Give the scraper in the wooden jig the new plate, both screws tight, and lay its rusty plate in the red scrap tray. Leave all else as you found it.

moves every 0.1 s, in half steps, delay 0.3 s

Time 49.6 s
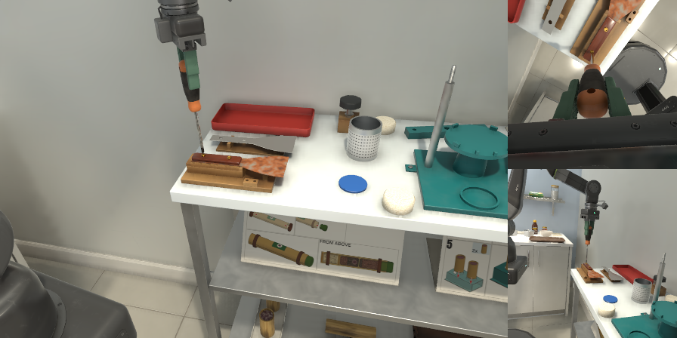C535 R467572420500600500530500405031e422470352

R500506500500566498500
R500510498500516498500
R498506498500456500500
R499502496500410500500
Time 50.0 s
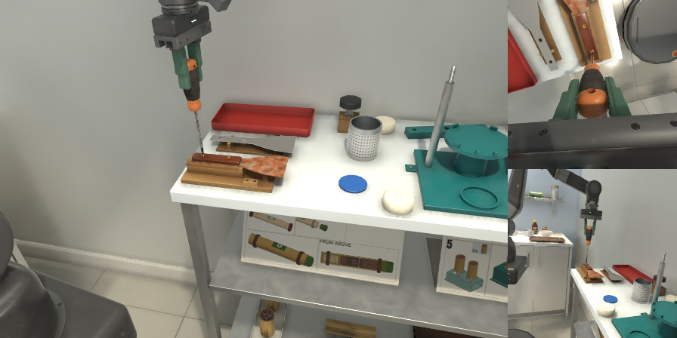C535 R467573420499600500448499414031e422470352

R499502496500388500500
R499500494500384500500
R501498494500384500500
R501496496500384500500
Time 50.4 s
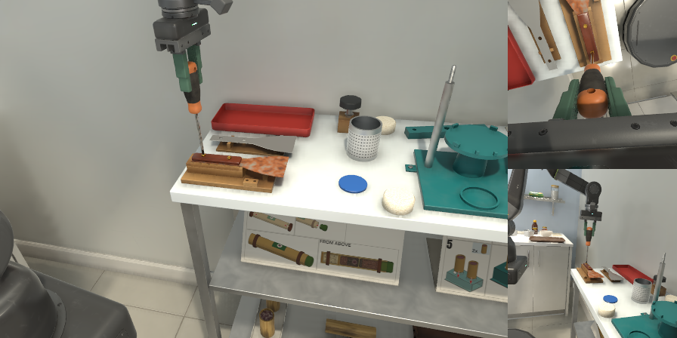C535 R467574420500600500470500405031e423470353

R501496496500386500500
R501496496500386500500
R503500496500386500500
R503502496500386500500
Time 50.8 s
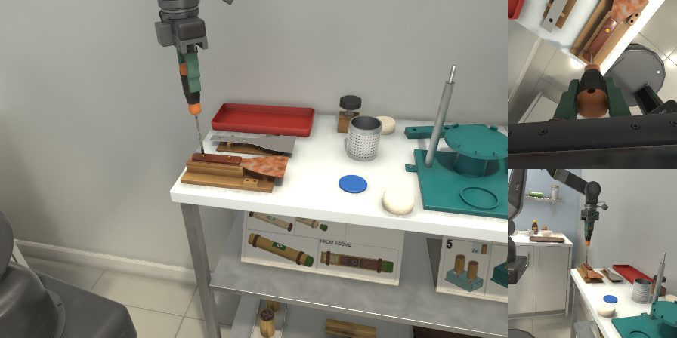C535 R467574419500600500554500416031e422470352

R502502498500384498500
R502502498500384498500
R504502499500386498500
R504502501500386500500
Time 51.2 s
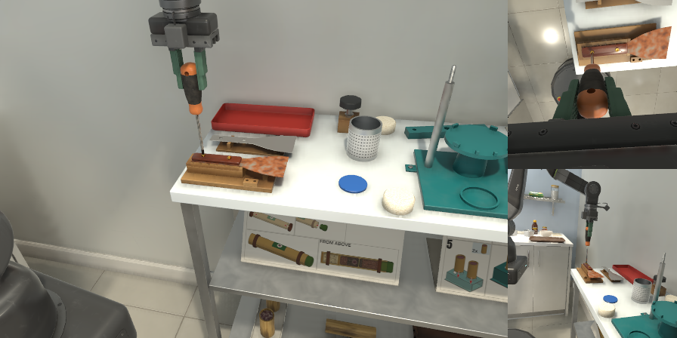C535 R468574419499600500599501486031e423470352

R502502500500384498500
R502502502500384498500
R500502502500386498500
R500502502500386498500
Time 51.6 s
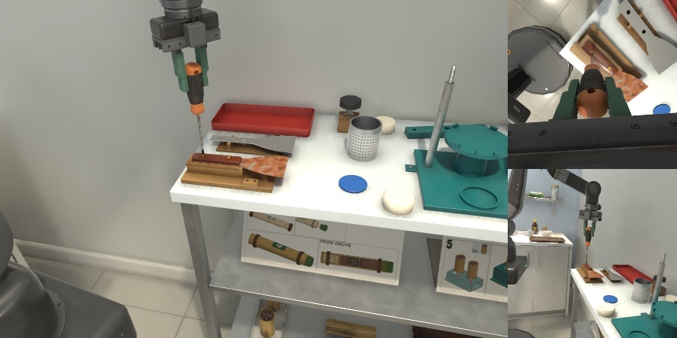C535 R469574419499600500575501566031e423470352

R500502502500384498500
R500502502500384500500
R500502502500384500500
R498502500500394498500
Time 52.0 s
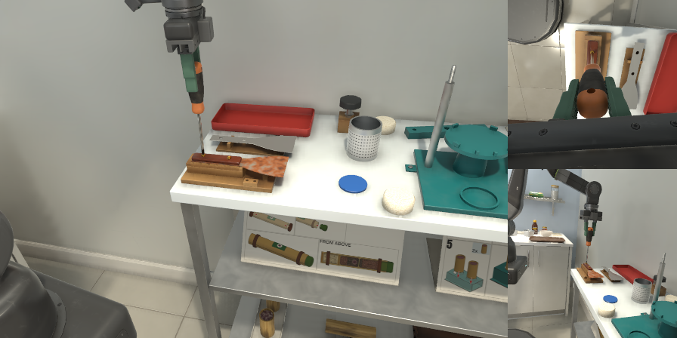C535 R469574420500600500498500600031e423471353

R498502500500434498500
R500502498500476498500
R500502498
hold
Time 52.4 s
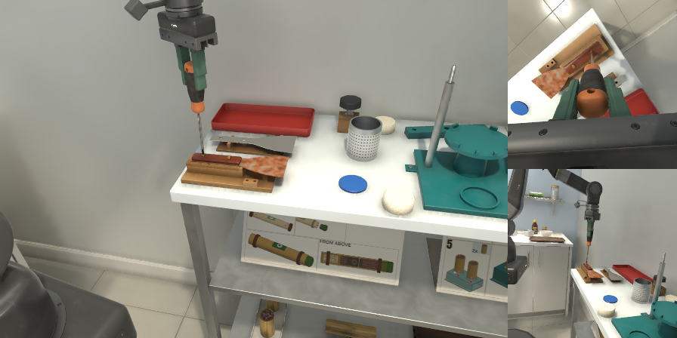C535 R469574421500600500424500565031e423471353

R500500498500502500500
R500492498500512500500
R500484498500526498500
R500486498500548498500
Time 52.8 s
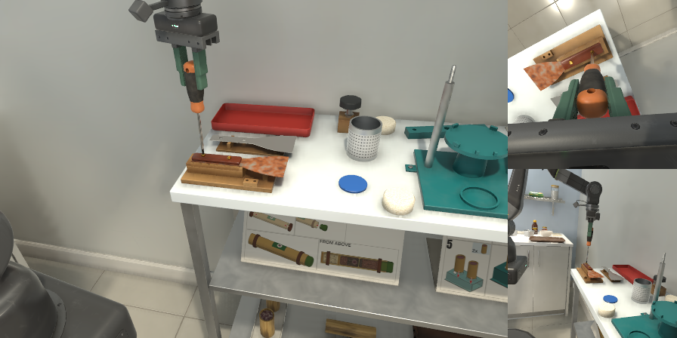C535 R468574421500600500417500556031e423471353

R501494496500572500500
R501498496500594500500
R499498496500606500500
R499498496500612500500
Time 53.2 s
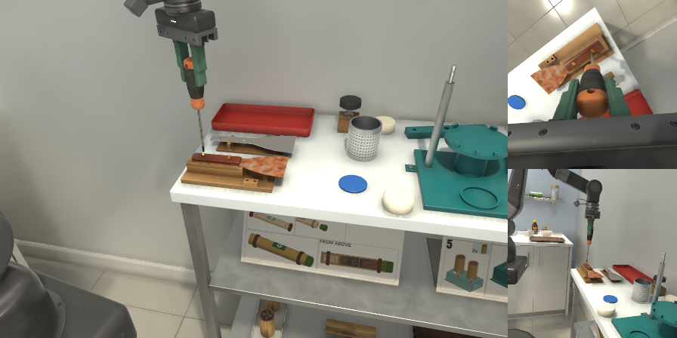C535 R469572421500600500430500572031e423470352

R499500494500616500500
R499500494500616500500
R497498495500616500500
R497498495500616500500
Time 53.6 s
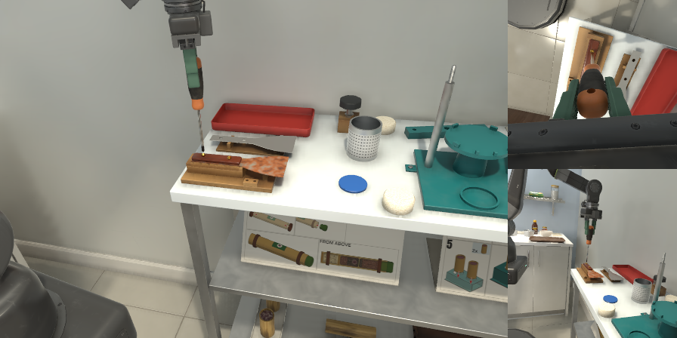C535 R469572420500600500499500600031e423470352

R497500495500616500500
R496500497500616500500
R494498497500616500500
R494498499500616500500
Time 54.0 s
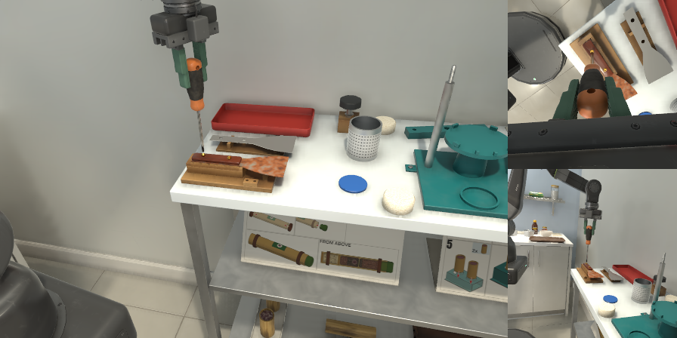C535 R469572419500600500576500564031e423470351

R496500499500616500500
R496500499500616500500
R496500499500616500500
R498498502500614500500
